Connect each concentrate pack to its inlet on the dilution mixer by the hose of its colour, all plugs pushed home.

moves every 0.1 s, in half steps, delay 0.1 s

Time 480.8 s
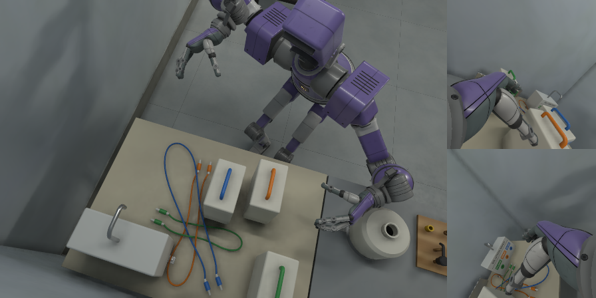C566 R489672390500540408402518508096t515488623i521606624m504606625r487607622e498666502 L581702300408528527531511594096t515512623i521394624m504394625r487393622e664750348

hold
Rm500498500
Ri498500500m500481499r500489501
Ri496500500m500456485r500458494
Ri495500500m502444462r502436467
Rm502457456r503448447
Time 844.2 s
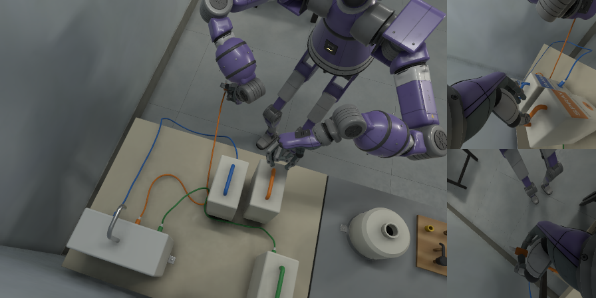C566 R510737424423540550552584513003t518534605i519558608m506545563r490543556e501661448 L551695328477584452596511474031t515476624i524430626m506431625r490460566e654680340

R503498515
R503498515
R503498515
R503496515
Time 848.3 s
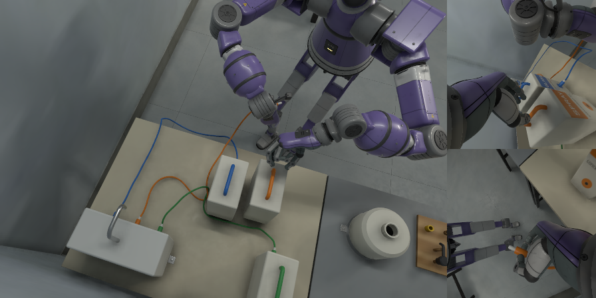C566 R557727398521547586525582449003t519534606i518558608m506545563r490543556e509665434 L551694328477584452596511474031t515476624i524430626m506431625r490460566e654680340

R501508469499540506500
R497510470499540506500e494496509
R495510470499538506500
R495508470498538508500
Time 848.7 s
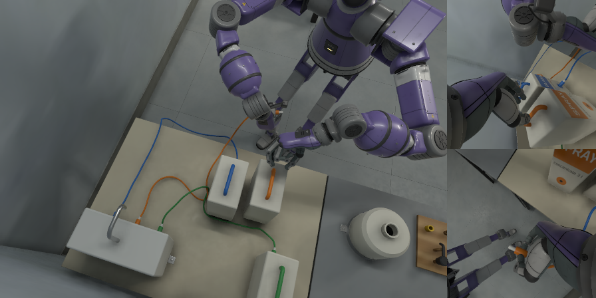C566 R558729392543549576506582444003t519534606i518558608m506545563r490543556e508665436 L551694328477584452596511474031t515476624i524430626m506431625r490460566e654680340

R496508472498540508500
R496508472498540508500
R497510470499538506500
R498510471501538506500
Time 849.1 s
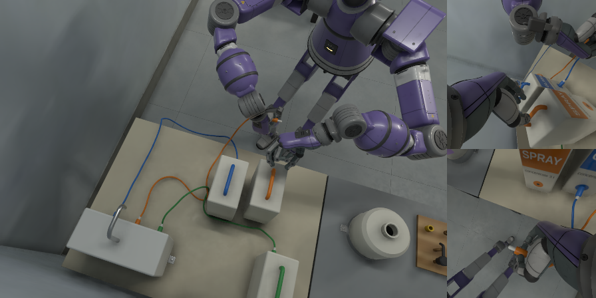C566 R558731385559552561486582444003t519534606i518558608m506545563r490543556e507665437 L551694328477584452596511474031t515476624i524430626m506431625r490460566e654680340

R498508471501540506500e497490503
R498508473498540508500
R498508475498536508500
R500506484499522504500
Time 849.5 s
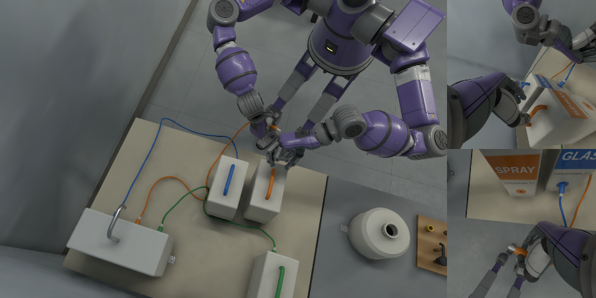C566 R558733378571556543467580451003t519534606i518558608m506545563r490543556e506664438 L551694328477584452596511474031t515476624i524430626m506431625r490460566e654680340

hold
R500500498500502500500
hold
hold
R500502498500504500500
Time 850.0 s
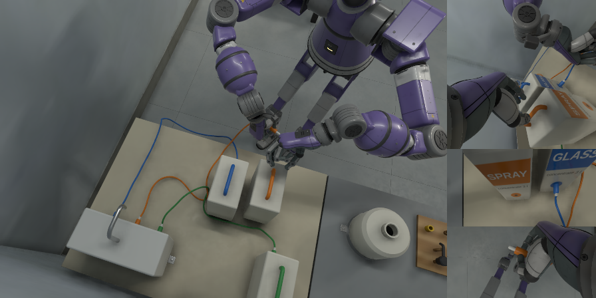C566 R558733377573556540465580452003t519534606i518558608m506545563r490543556e506664438 L551694328477584452596511474031t515476624i524430626m506431625r490460566e654680340

R499506494500510500500
R500510490500518500500
R501512486500524500500
R503516480498530498500t502519490
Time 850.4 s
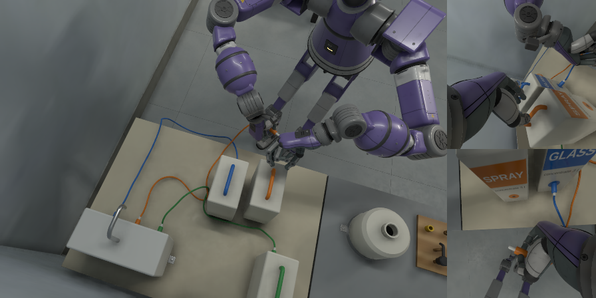C566 R558735375576556533461580455003t519534606i518558608m506545563r490543556e506664439 L551694328477584452596511474031t515476624i524430626m506431625r490460566e654680340

R503520476498536498500
R503522476500538500500e500502500
R503520476500540500500e500498498
R503520476498540498500e501500496
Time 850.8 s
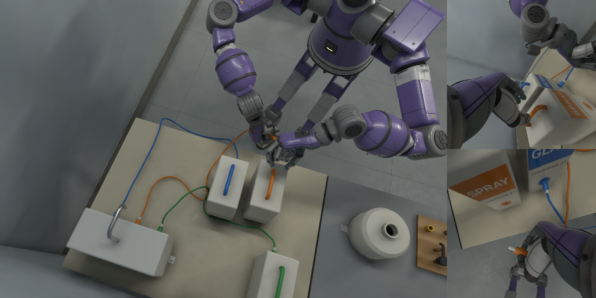C566 R559739370582555513451581466003t519534606i518558608m506545563r490543556e506666439 L551695328477584452596511474031t515476624i524430626m506431625r490460566e654680340

R504520474498540498500
R504520474500538500500
R506520475500538500500 L500500498
R506522475500540498500 L497512493
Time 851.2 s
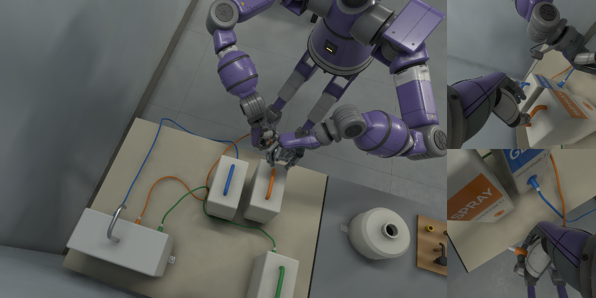C566 R560743364583554489445581480003t519534606i518558608m506545563r490543556e507666437 L551694328477584452596511474031t515476624i524430626m506431625r490460566e654680340

R503522476500540498500 L493524486
R502520474500536498500 L488538479
R498520473502534498500 L488548473
R495520470504532501500 L488548473
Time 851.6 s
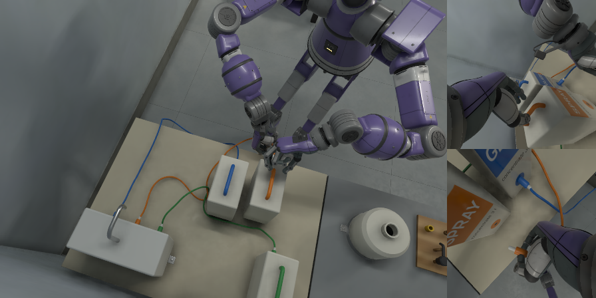C566 R560747358578553468443582496003t519534606i518558608m506545563r490543556e509667434 L549700324477585452596511474031t515476624i524430626m506431625r490460566e653683340

R493518470504530501500e520500476 L489544475
R492516473504526499500e518500477 L490534481
R491514477504522499500e514504483 L495530487
R493512484504516501500e511512488 L497524493
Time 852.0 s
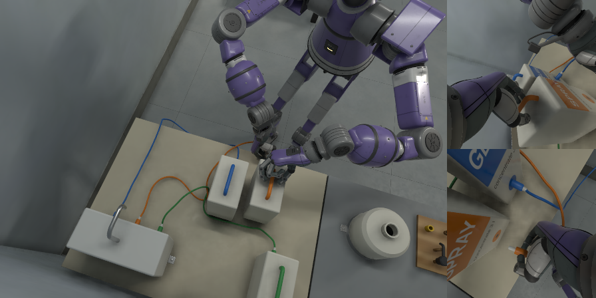C566 R558751351571554454444582510003t519534606i518558608m506545563r490543556e512668430 L547709320477585452596511474031t515476624i524430626m506431625r490460566e652686341

R496504489502510500500e505512497 L501518496
R497504493
R497502495500502500500
Lt503500501
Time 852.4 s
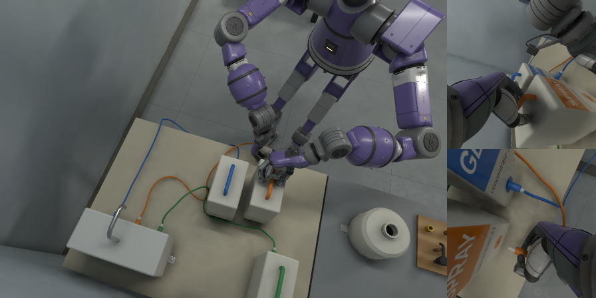C566 R557752349568555451444582514003t519534606i518558608m506545563r490543556e513670429 L547709320476584451596512473031t513476624i523430625m506431625r490460566e653686342

hold
hold
L499518494t504501501
R498502498
R497502495
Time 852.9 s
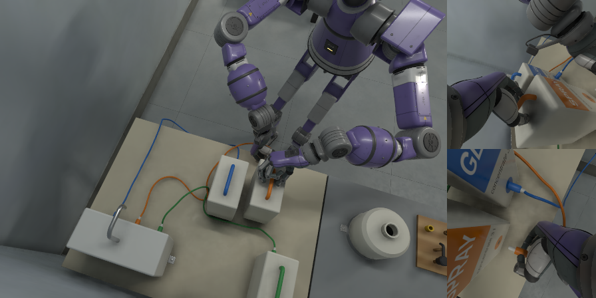C566 R557752349567555450444582514003t519534606i518558608m506545563r490543556e513670429 L547709320476584451596512474030t513476624i524430625m506431625r490460566e652686341

Lt505501500
Rt502519490 Lt505502500
Lt506502500
hold
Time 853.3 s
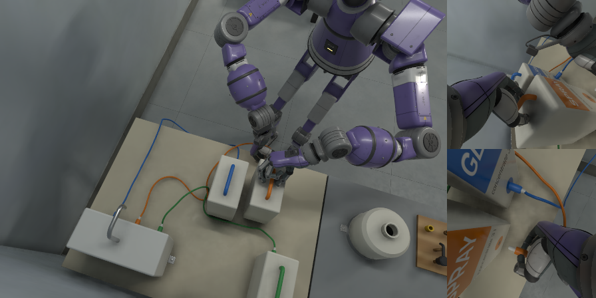C566 R557752349567555450444582514003t518534606i518558608m506545563r490543556e513670429 L547709320476584451596512473031t513476624i524431625m506431625r490460566e652686341

R499502496500502500500
R499502494498504500500e500510502 Lt506501501
R498504489498504500500e501516504
R499504487498506500500e502518502 L501518496t507501501
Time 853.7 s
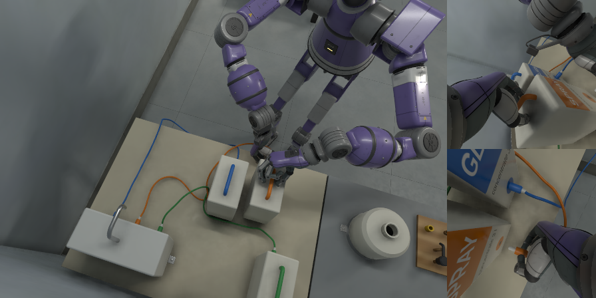C566 R557752348566554449445582515003t518534606i518558608m506545563r490543556e513672430 L547709320476584451596512473030t514476624i524430625m506431625r490460566e652686341

R497504485496506501500e504512499 Li500499500
R499506487498506502500e505508497
R498502489498504502500
Lt507502501
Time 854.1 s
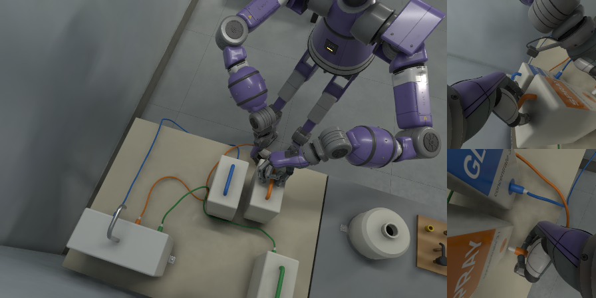C566 R557753346564554445444582515003t518534606i518558608m506545563r490543556e514673429 L547709319476584451596511473030t514475624i524430625m506431625r490460566e652686341

hold
Lt508503501
hold
R497500495
R496500491500502498500 Li500500501
R495500487 L501518496502500500500t509503501
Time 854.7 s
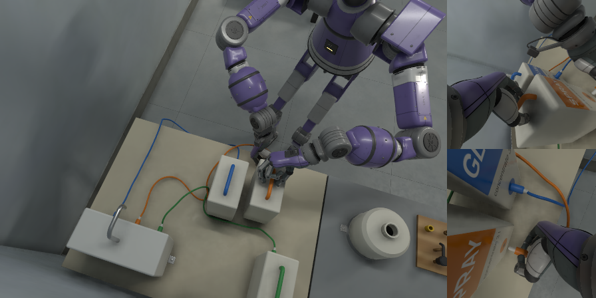C566 R557753345564554445444582515003t518534606i518558608m506545563r490543556e514674429 L547709319477584451596511473030t514475624i524430625m506431625r490460566e652686341

R493500484502502500500
R494500482
R497502485 Lt509504500
R498502491
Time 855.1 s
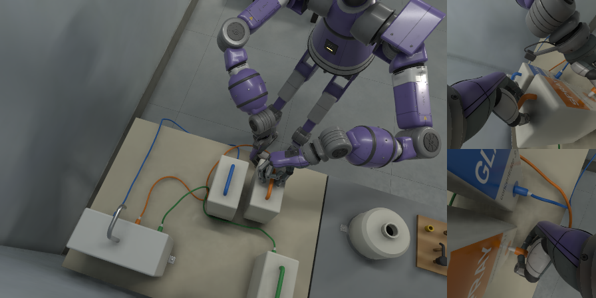C566 R556753342563554445444582516003t518534606i518558608m506545563r490543556e516674427 L547709319476584451596512473030t515475624i524430626m506431625r490460566e652686341

Li500500499
Lt509504501
hold
hold
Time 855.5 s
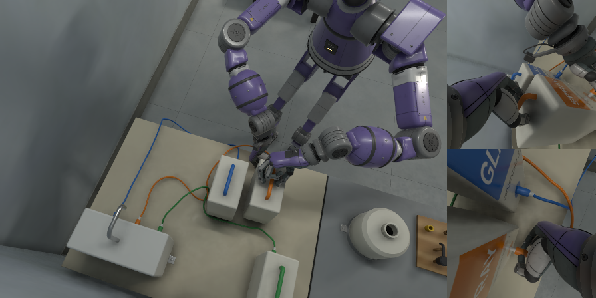C566 R555753342563554445444582516003t518534606i518558608m506545563r490543556e516674427 L547709319476584451596511473030t515476624i524430625m506431625r490460566e652686341

R499500496509498498500t503525484i506475479
R499500496517496496500t504527483i507474478
R498500498515498495500t504528482i507473477 L500522498
R500500498 L500526498
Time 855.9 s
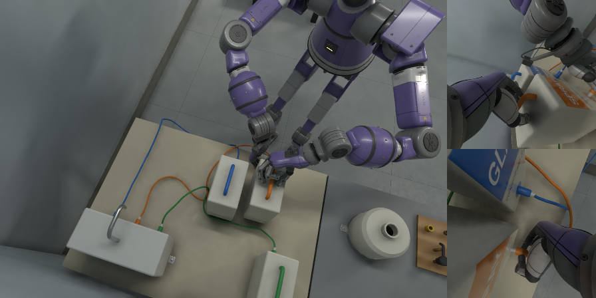C566 R555752342565557450446581522002t517535606i518558607m506545563r490543556e517675426 L547709319476584450596511473030t515476624i524430625m506431625r490460566e652686341

L500530498
L501534496t510505502
R499502494 L501538496t507503501
R496502489502498498500 L501540496t503496500i500502500m500503499r500500499
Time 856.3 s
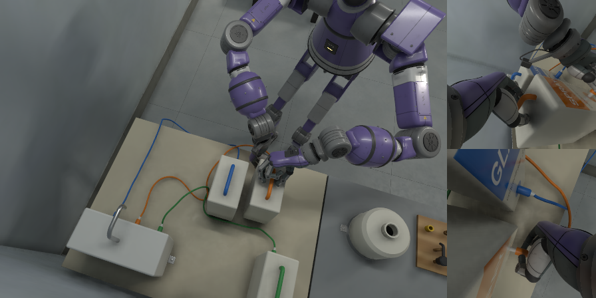C566 R555752342565557450446581522002t517535606i518558607m506545563r490543556e518675426 L547709320476583450596512474030t513476624i523430625m506431625r490460566e652686342

R495502485 Lt503490498i500505499m500505498r500500497
R496502483502498498500 L501540494t504489498
R496500483 Lt504490498r500500497
R497500485502498498500 Lt504495500m500500501r500500497
